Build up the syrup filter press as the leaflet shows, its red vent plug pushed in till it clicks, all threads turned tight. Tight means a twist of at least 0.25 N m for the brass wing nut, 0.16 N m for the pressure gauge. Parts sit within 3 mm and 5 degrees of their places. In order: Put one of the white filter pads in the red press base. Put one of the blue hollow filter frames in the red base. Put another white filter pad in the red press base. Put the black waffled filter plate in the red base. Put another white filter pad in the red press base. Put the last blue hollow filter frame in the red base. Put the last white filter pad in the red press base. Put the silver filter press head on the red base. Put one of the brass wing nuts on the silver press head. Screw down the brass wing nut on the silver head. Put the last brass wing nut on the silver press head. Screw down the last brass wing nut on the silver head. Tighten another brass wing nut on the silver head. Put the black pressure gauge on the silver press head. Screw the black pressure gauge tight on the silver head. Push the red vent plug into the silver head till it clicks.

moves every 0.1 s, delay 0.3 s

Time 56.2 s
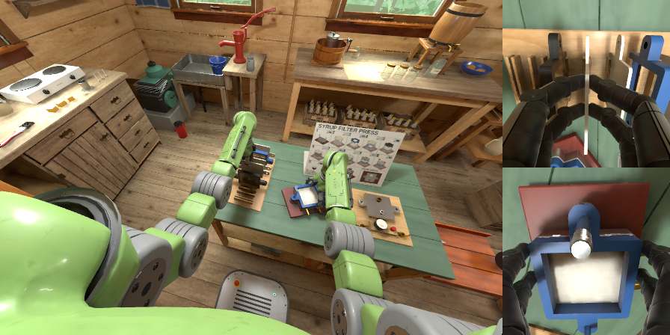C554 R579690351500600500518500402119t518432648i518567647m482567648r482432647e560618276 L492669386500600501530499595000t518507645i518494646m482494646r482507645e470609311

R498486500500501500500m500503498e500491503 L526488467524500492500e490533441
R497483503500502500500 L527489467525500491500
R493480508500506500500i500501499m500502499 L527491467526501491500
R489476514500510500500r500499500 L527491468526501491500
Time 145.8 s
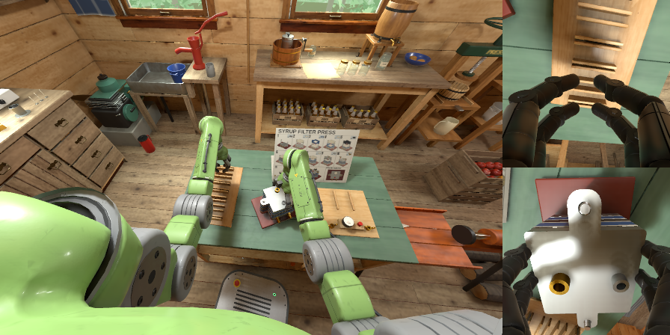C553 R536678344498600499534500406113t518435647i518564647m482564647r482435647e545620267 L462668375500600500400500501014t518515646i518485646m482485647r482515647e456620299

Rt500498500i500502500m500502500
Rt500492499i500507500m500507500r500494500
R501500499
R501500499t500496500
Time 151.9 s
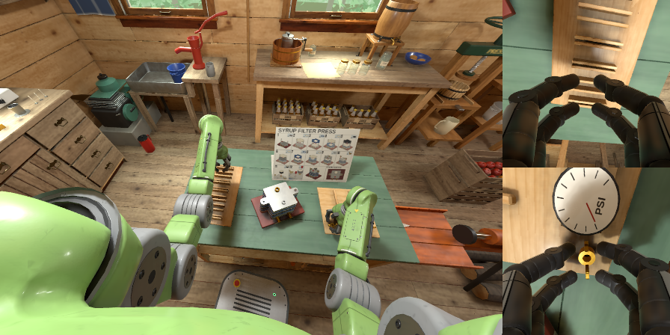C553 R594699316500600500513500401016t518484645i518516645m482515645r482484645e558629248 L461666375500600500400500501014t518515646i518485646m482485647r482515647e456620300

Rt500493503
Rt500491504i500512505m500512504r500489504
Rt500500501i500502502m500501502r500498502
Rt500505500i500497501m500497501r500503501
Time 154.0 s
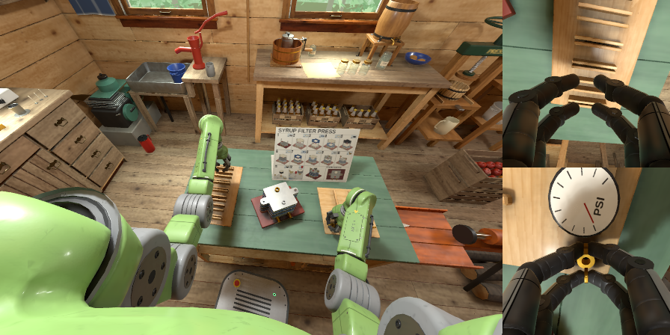C553 R594699316500600500513500401000t518493646i518507646m482507646r482492646e558630248 L461666375500600500400500501014t518515646i518485646m482485647r482515647e456620300

R483472529500494500500
R481472533500493500500
R480471534500493500500
R480471534500493500500
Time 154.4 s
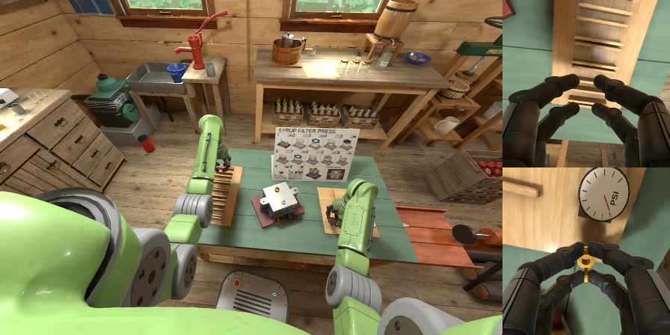C553 R591690322500600500517500402000t518493646i518507646m482507646r482492646e558627252 L461666376500600500400500501014t518515646i518485646m482485647r482515647e456620300

R480471534500493501500
R478472532500493501500
R476475528500493500500
R468484517500493500500
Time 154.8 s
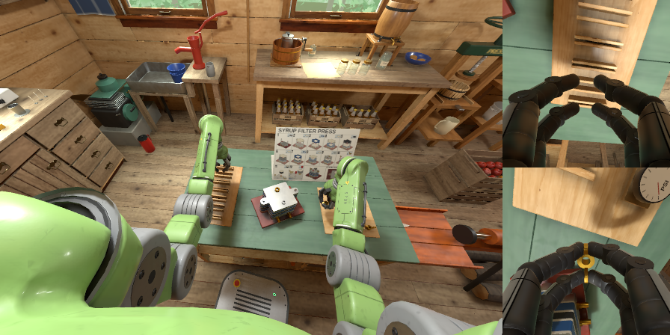C553 R583678337501600500528500404000t518493646i518507646m482507646r482492646e559620263 L461666375500600500400500501014t518515646i518485646m482485647r482515647e456620300

R459492507501493500500
R454496500501493500500
R454498497500493501500e484498497 Le500501502
R463500497500495501500
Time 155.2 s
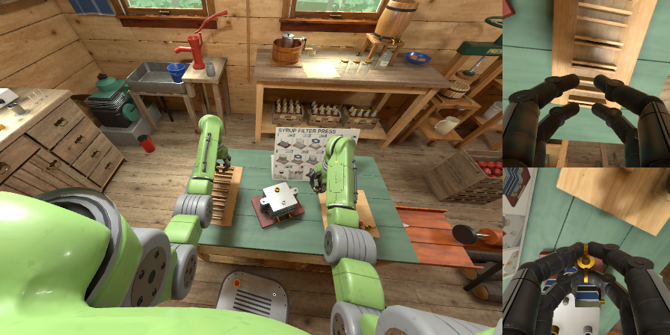C554 R572668348501600499538499407000t518493646i518507646m482507646r482492646e557614273 L461666375500600500400500501014t518515646i518485646m482485647r482515647e456620299

R475500498500497501500
R488500498
hold
hold
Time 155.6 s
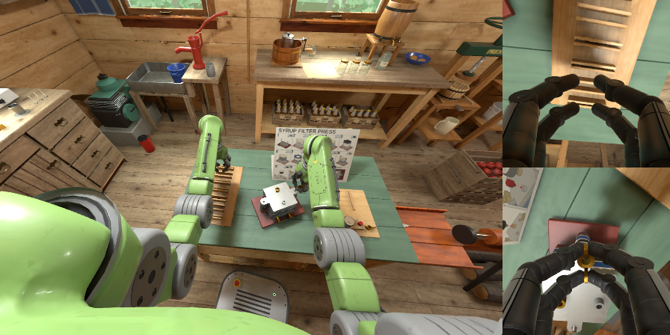C553 R553667349501600500547499412000t518493646i518507646m482507646r482492646e550614272 L462666375500600500400500501014t518515646i518485646m482485647r482515647e456621300

hold
hold
hold
hold
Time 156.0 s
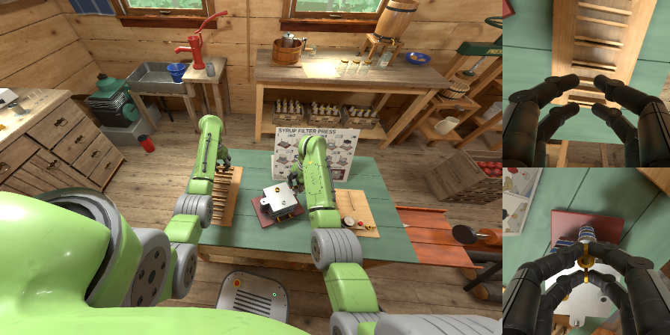C553 R550667349500600499548499412000t518493646i518507646m482507646r482492646e549614272 L462666375500600500400500501014t518515646i518485646m482485647r482515647e456621300

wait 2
R501500498
R502502498
R502503498
R501503499501500500500
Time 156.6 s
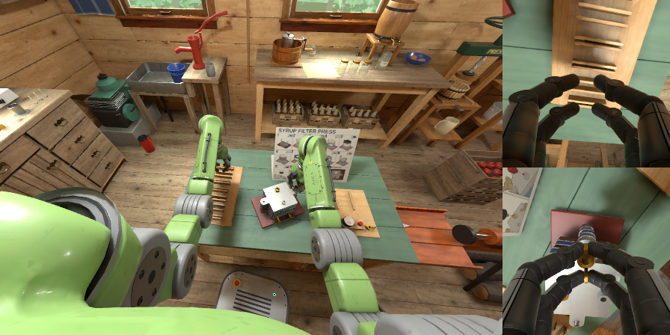C553 R550667349500600499548500412000t518493646i518507646m482507646r482492646e549614272 L462666375500600500400500501014t518515646i518485646m482485647r482515647e456621300

R500503499
R500503499
R500502499
R500502499
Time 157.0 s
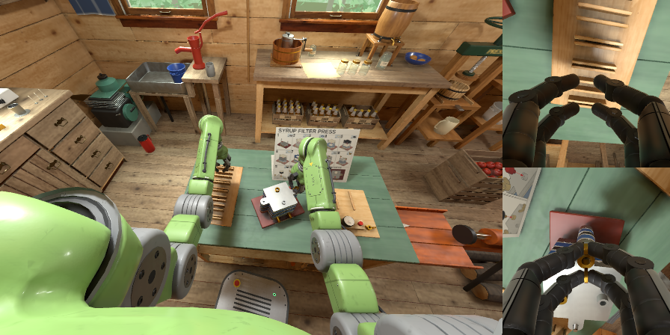C553 R550669348500600500548500412000t518493646i518507646m482507646r482492646e549615271 L462666375500600500400500501014t518515646i518485646m482485647r482515647e456621300

R501502499
R501503499
hold
R501500500
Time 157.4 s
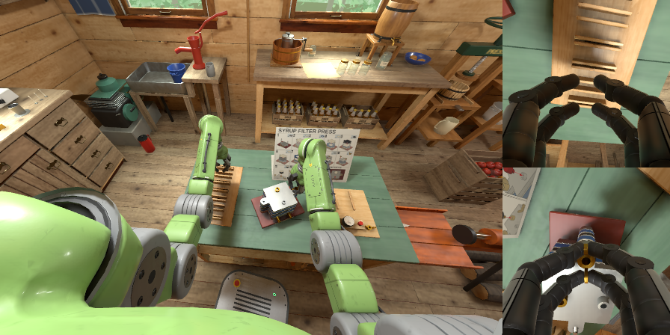C553 R550670349500600500548500412000t518493646i518507646m482507646r482492646e549616271 L462666375500600500400500501014t518515646i518485646m482485647r482515647e456621300

R500500499
hold
hold
hold
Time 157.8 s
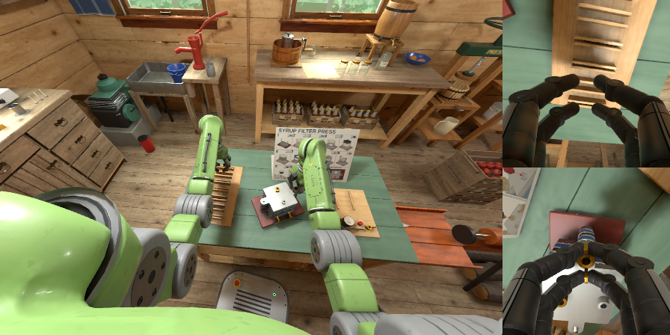C553 R551670349500600500548500412000t518493646i518507646m482507646r482492646e550616272 L462666376500600500400500501014t518515646i518485646m482485647r482515647e456621300

hold
R501500499500501500500
R501500499500507500500
R500501499500515500500
R500501499500524500500
R501501499500532500500i500477487r500522488
